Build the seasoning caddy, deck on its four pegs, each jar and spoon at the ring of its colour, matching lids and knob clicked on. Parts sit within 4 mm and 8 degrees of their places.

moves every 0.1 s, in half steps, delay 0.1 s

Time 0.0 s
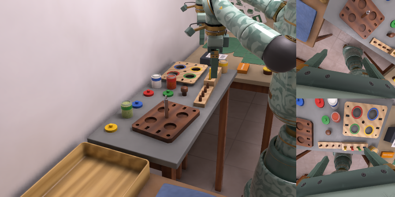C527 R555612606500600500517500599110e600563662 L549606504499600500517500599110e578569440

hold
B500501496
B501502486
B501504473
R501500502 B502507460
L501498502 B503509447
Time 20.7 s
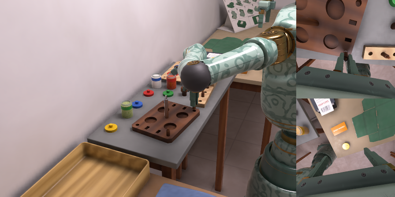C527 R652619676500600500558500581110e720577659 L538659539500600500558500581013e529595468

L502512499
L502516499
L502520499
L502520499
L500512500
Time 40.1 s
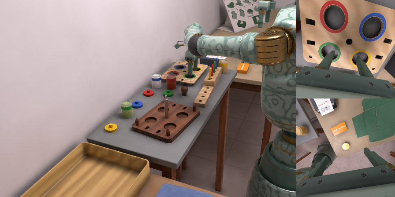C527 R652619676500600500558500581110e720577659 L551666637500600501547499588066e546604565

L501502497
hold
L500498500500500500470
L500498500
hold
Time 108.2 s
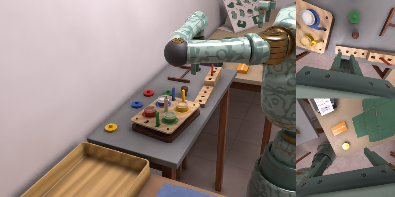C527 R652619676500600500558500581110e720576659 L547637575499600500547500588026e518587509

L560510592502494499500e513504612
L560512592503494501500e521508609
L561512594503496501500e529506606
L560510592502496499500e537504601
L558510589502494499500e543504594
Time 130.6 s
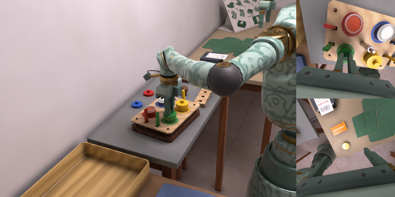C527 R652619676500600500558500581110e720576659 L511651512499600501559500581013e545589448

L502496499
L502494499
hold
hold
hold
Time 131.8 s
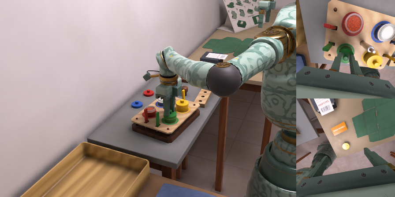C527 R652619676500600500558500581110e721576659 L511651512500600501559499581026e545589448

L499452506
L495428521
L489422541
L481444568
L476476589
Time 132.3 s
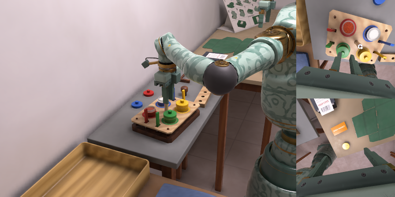C527 R652619676500600500558500581110e720576659 L509636518499600502559499581025e538588454

L475504599
L475520599501500502500e445500583
L477528598
L476530596
L476534596501500502500
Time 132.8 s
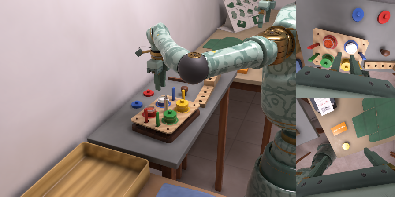C527 R652619676500600500558500581110e720576659 L503639544500600501559499581025e524589477

L474534597
L474534597
L474532597
L474532597502500503500
L474534597
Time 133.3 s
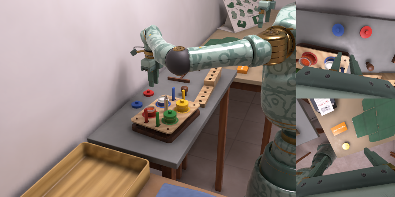C527 R652619676500600500558500581110e720576659 L496647570500600501559499581025e518594503

L477540593
L478546585
L484548559
L490544531
L493526512
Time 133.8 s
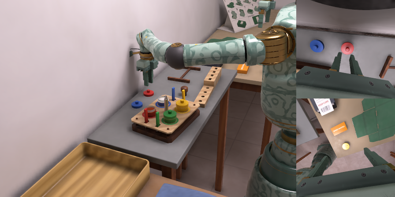C527 R652619677500600500558500581110e720576659 L491658591499600502559499581025e521600525

hold
hold
hold
L501518497
L501534497498500501500
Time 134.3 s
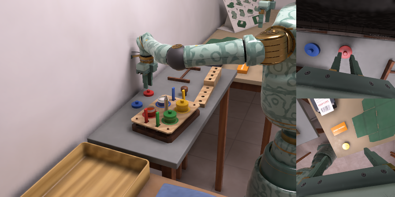C527 R652619676500600500558500581110e720576659 L491661592498600502559499581025e522601525

L499534498
L500524500
L502512499
hold
hold
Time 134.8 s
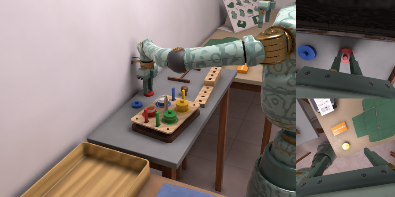C527 R652619676500600500558500581110e721576659 L491668592498600501559500581025e522604526

L499500498500500500481
hold
hold
hold
L502494499
L502476496
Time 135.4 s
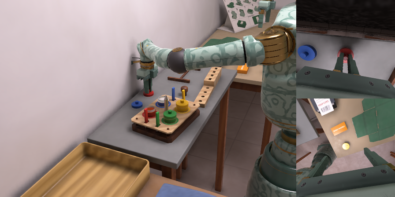C527 R652619676500600500558500581110e721576659 L491668592498600501559500581014e522604526

L501454487
L502440460
L502438431
L502448411
L503460401
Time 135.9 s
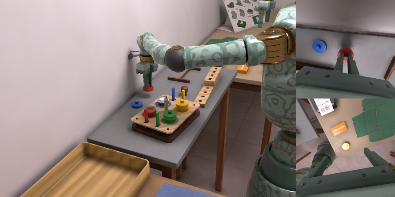C527 R652619676500600500558500581110e720576659 L491655582497600502559500581013e519597511

L503466398
L503470398
L504470396
L504472396
L504472396
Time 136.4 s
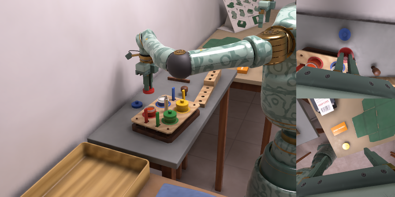C527 R652619676500600500558500581110e721576659 L492646555497600502559500581013e521593484

L502472397
L502474397
L504484403
L504506427
L501522458
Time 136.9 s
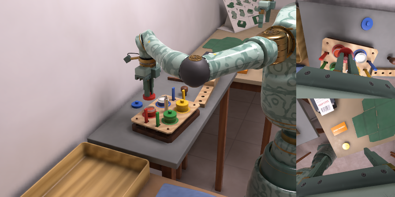C527 R652619676500600500558500581110e721576659 L492641529497600502559500581013e530590464

L499520484
hold
hold
L502498499
hold
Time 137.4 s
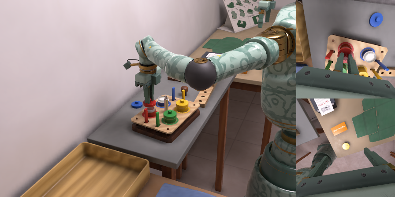C527 R652619676500600500558500581110e721576659 L492644525498600501559500581013e531591463

L500506500
L500514500502498499500
L500520500
L502522499
L502522499
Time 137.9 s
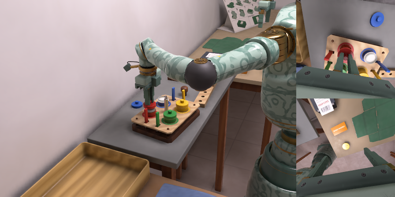C527 R652619676500600500558500581110e720576659 L492648525498600502558499581013e531591463

L500522500
L500520500
L500520500
L500522500
hold
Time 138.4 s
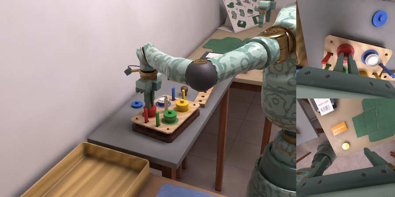C527 R652619676500600500558500581110e720576659 L492651526497600502558500581014e531592463

hold
hold
L502506499
L502496499
L502494499
hold
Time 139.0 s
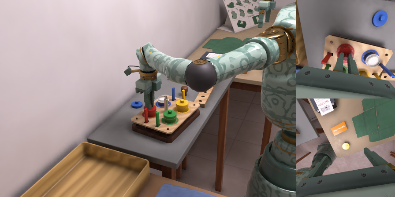C527 R651619676500600500558500581110e720576659 L492651526498600502558499581013e531592463

L500494500
hold
L500498500
hold
hold
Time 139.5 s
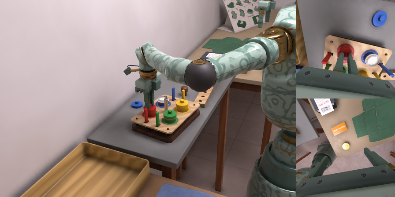C527 R651619676500600500558500581110e721576659 L492650526498600502558499581013e531592463

L502502499
L500506500500500500512
hold
hold
hold
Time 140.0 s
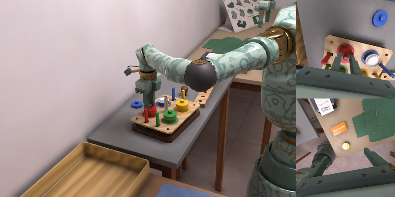C527 R652619676500600500558500581110e720576659 L492651526498600502558499581026e531592463

L500496500
L500474500
L497454509
L487452538
L475466570
L468500587e459502581
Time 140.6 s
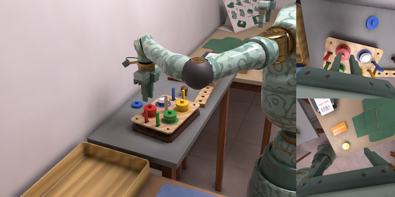C527 R652619676500600500558500581110e721576659 L489642533498600502558499581025e527591470

L467528590
L468544587
L469550586
L468552587500500500500
L470552581
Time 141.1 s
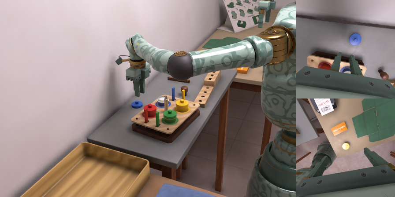C527 R652619676500600500558500581110e720576659 L481652557500600502558499582025e519596495

L479548558
L488538532
L495522511
L498508501
hold
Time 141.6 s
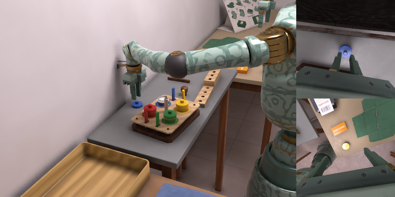C527 R652619676500600500558500581110e720576659 L477660566499600502558499582025e519600505

hold
L501518497498502501500
L501534497
L500536500
L500524500
L501512497
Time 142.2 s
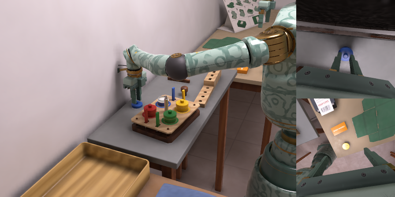C527 R652619676500600500558500581110e721576659 L477667566499600501559500581025e520603507

hold
hold
L500498500500500500481
hold
hold
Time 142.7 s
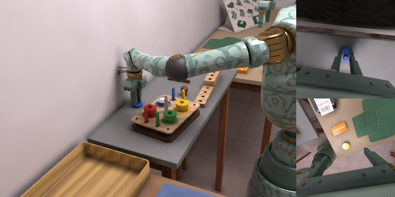C527 R652619676500600500558500581110e721576659 L477668565499600501559500581014e520603506

hold
L502496499
L503480498
L507458495
L520438486
L535426476
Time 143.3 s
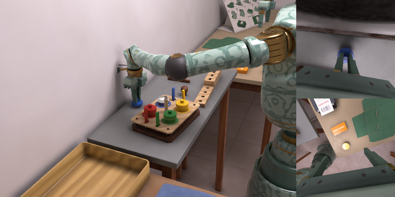C527 R652619676500600500558500581110e721576659 L478662565499600501559500581014e519600503

L548430465
L560440457
L567450452
L570456450
L573466448
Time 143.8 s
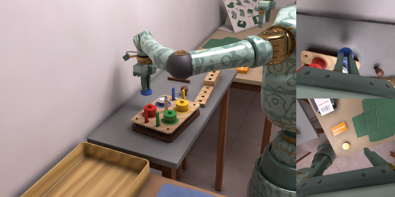C527 R652619676500600500558500581110e720576659 L493646554498600501559500581014e521592485

L571476452
L553498464
L531516479
L515516490
L505506497
